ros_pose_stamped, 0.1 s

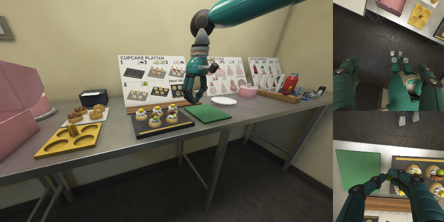R 430 -404 99, 0 0 -100, 19 98 0, 5, tips 0 -13 145, 12 7 146, -12 11 147. L 382 215 412, -1 0 -100, 0 -100 0, 126, tips 0 75 145, 12 -74 147, -12 -74 147. Base. Head -39 24. Camera 179 -59 233, 71 -58 -41, -63 -77 0
right_pose: {position: {x: 0.4302, y: -0.4038, z: 0.0990}, orientation: {x: 0.094, y: 0.996, z: 0.002, w: 0.000}}
right_gripper: {position: 0.0055}
right_thumb: {thumb_x: 0.0000, thumb_y: -0.0132, thumb_z: 0.1451}
right_index: {index_x: 0.0115, index_y: 0.0072, index_z: 0.1455}
right_middle: {middle_x: -0.0115, middle_y: 0.0115, middle_z: 0.1467}
left_pose: {position: {x: 0.3824, y: 0.2154, z: 0.4118}, orientation: {x: 1.000, y: 0.000, z: -0.003, w: 0.002}}
left_gripper: {position: 0.1261}
left_thumb: {thumb_x: 0.0000, thumb_y: 0.0751, thumb_z: 0.1454}
left_index: {index_x: 0.0115, index_y: -0.0741, index_z: 0.1465}
left_middle: {middle_x: -0.0115, middle_y: -0.0741, middle_z: 0.1465}
base: {forward: 0.0000, left: 0.0000, turn_left: 0.000}
head: {pan: -0.687, tilt: 0.420}

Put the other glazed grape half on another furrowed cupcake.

right_pose: {position: {x: 0.4445, y: -0.3565, z: 0.0959}, orientation: {x: 0.018, y: 1.000, z: 0.002, w: 0.000}}
right_gripper: {position: 0.0000}
right_thumb: {thumb_x: 0.0000, thumb_y: -0.0096, thumb_z: 0.1439}
right_index: {index_x: 0.0115, index_y: 0.0075, index_z: 0.1456}
right_middle: {middle_x: -0.0115, middle_y: 0.0066, middle_z: 0.1447}
left_pose: {position: {x: 0.3824, y: 0.2154, z: 0.4119}, orientation: {x: 1.000, y: 0.000, z: -0.003, w: 0.003}}
